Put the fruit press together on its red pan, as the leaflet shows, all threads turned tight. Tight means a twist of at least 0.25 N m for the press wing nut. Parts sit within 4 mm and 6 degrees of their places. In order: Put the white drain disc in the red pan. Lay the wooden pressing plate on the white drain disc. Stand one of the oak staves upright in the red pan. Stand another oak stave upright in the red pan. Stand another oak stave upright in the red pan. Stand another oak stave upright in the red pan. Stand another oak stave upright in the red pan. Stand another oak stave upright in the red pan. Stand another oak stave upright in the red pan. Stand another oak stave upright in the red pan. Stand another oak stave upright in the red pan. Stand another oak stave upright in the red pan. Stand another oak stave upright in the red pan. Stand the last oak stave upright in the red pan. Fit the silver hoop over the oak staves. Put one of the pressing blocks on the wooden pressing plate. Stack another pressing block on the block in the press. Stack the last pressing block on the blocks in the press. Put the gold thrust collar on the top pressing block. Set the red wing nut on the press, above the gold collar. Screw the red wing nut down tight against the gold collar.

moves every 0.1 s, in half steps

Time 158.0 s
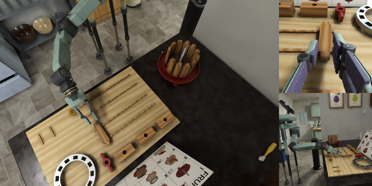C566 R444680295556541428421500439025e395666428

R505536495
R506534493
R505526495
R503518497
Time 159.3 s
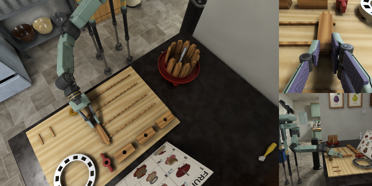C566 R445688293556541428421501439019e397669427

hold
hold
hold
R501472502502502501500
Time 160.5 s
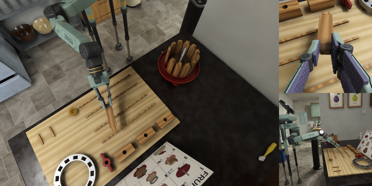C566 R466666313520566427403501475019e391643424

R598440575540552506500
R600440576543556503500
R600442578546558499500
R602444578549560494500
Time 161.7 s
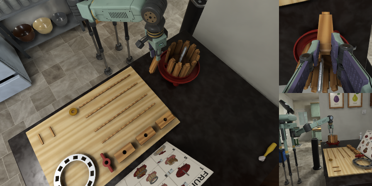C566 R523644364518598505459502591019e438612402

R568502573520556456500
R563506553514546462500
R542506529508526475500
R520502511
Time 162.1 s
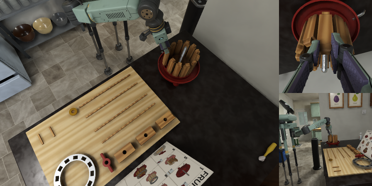C566 R533645373539592504486501599019e430618402

R506498502503502495500
hold
hold
R506506502
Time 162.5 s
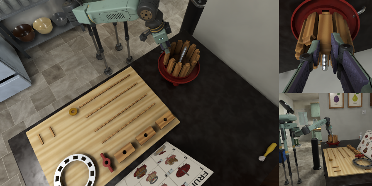C566 R534645373541591505486500599019e430619402

R514514502
R516522502500502500500
R512524501
R506522500
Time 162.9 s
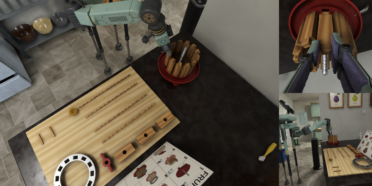C566 R537649374541591505487500599019e431621402

R502520499
R500518500
R500518500
R500518500
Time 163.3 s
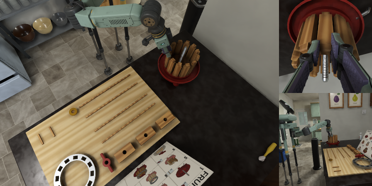C566 R537653374540591505487500599019e431622401

R502518501
R500512500502500499500
hold
R500502500
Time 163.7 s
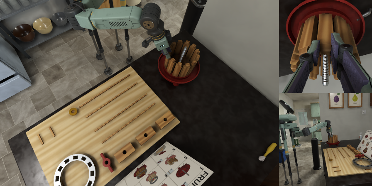C566 R537655373541591506487500599019e430624401

hold
R502502501500500500510
R500502500500500500506
R500502500
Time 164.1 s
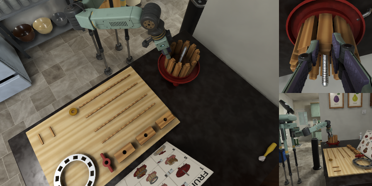C566 R537655374541591505487500599025e430624401

hold
R500500500
R495484497
R486462490
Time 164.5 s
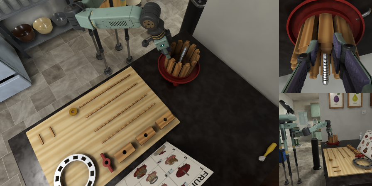C566 R536653373541591505487500599025e430624401

R455462466
R422480441e466504510
R401496421e458518512
R397500420
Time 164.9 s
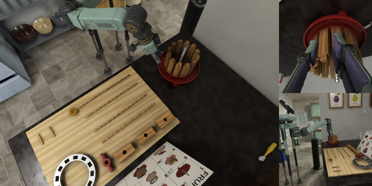C566 R520649361541591506487500599025e424623403

R409500429
R424500443
R453502465
R481502485
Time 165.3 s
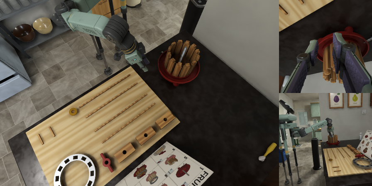C566 R507649351541591506487500599025e419624405

hold
R502500501
hold
hold
B501499500
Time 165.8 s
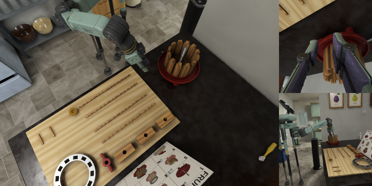C566 R507649351541591506487500599025e420624405

B507494498
B516487496
B527478494
B535471492
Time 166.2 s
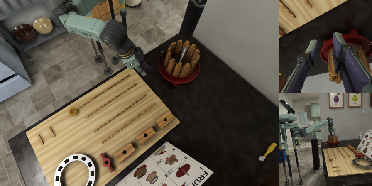C566 R504649343541591505488500599025e417624398

B542465490
B547462489
B551459488
B551459488
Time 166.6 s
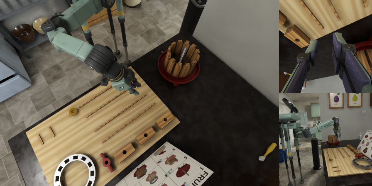C566 R497649321541591504491500600025e410624375

B551458488
B547461489
B541466491
B534472492
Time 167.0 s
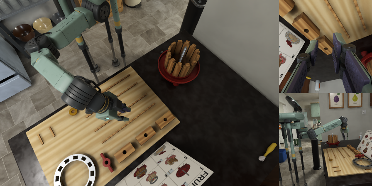C566 R486650292541591503494500600025e402624350

B526479494
B517486496
B507494498
hold
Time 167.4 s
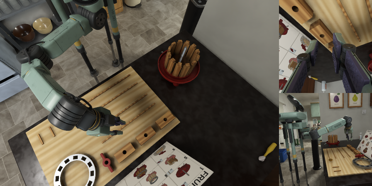C566 R481650279541591502495500600025e398624340

hold
hold
hold
hold
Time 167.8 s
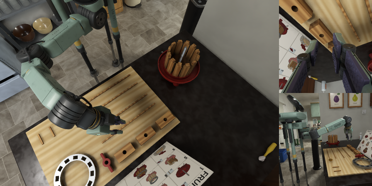C566 R481649279541591502495500600025e398624341

hold
R469510484498488506520
R435520464499476512500
R408528449498466516500
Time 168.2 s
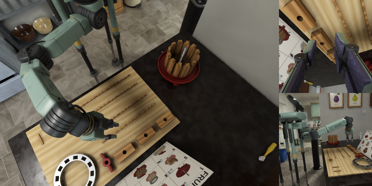C566 R472652275536593506485500599035e399624340

R397532444495460519500
R389536440493458521500
R389534440493458521500
R388536440491456520500
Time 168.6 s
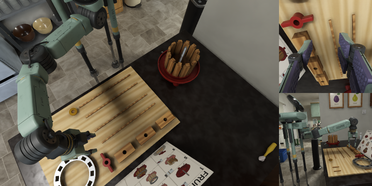C566 R450659263521597510457500590045e404622338

R387536442488456522500
R383536441486456521500
R385536441485458519500
R390540445483460516500
